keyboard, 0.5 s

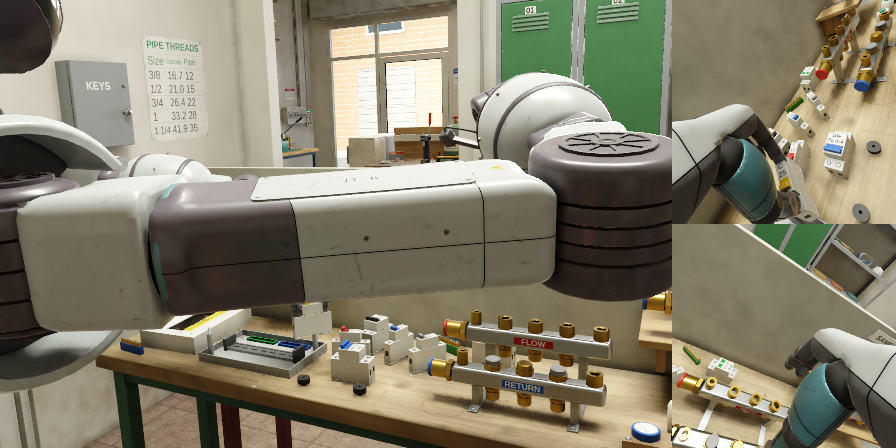R 308 238 1018, 1 100 0, 64 0 77, 119, tips 21 -14 152, 30 130 154, 6 130 155. L -73 394 1222, 0 100 -1, -92 -1 -39, 22, tips 22 -30 153, 23 -89 154, 9 -56 78. Base. Camera 1421, -1 19 98, 100 5 0

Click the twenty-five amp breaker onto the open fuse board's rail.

L> a28 f16 w24 q20 x16
